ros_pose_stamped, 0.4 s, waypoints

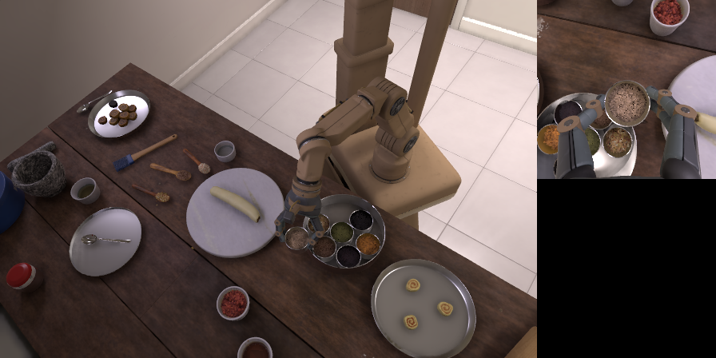R 252 -367 95, 38 -37 -85, -69 -72 0, 48, tips 0 -31 122, 10 30 123, -10 32 123. Camera 586 -449 874, -55 8 -83, 34 93 -13
pose: {position: {x: 0.2524, y: -0.3670, z: 0.0945}, orientation: {x: 0.892, y: -0.359, z: 0.254, w: 0.104}}
gripper: {position: 0.0476}
thumb: {thumb_x: 0.0000, thumb_y: -0.0311, thumb_z: 0.1222}
index: {index_x: 0.0097, index_y: 0.0299, index_z: 0.1229}
middle: {middle_x: -0.0097, middle_y: 0.0320, middle_z: 0.1232}

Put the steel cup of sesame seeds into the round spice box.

pose: {position: {x: 0.2052, y: -0.2578, z: 0.0938}, orientation: {x: 0.959, y: -0.129, z: 0.250, w: 0.032}}
gripper: {position: 0.0327}
thumb: {thumb_x: 0.0000, thumb_y: -0.0212, thumb_z: 0.1208}
index: {index_x: 0.0097, index_y: 0.0230, index_z: 0.1219}
middle: {middle_x: -0.0097, middle_y: 0.0230, middle_z: 0.1221}
